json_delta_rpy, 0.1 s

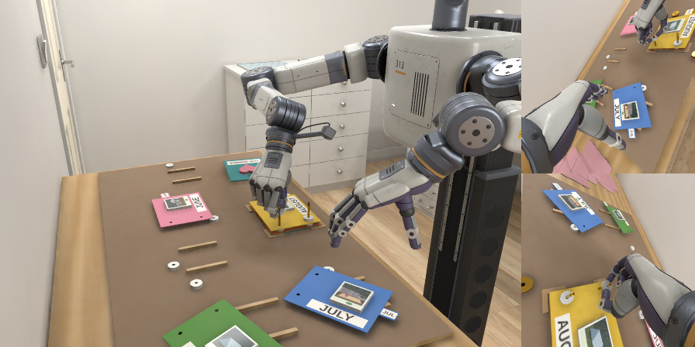R 485 52 50, 0 0 -100, 64 77 0, 8, tips 18 29 107, 18 60 108, 6 44 65, -10 42 58, -22 41 52. L 440 349 147, 0 0 -100, -83 56 0, 96, tips 15 12 123, 21 -106 124, 4 -106 125, -13 -107 122, -28 -104 102. Base. Camera 815 876 518, -31 -87 -39, -94 34 -2

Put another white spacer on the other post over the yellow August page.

{"right": {"position": {"x": -0.4, "y": 0.8, "z": -8.0}, "grip": 0.05}}
